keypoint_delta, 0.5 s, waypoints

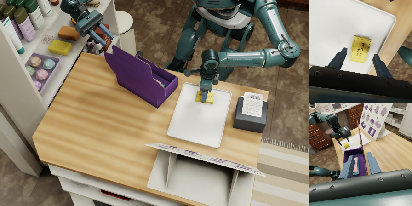R -233 960 993, 71 42 -57, -62 -1 -78, 35. L 169 1183 886, 0 100 0, 22 0 98, 68. Base. Camera 2051, -4 82 58, 100 4 0

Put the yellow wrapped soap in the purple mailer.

R500500500 L499532500499500491502499506 B500500500
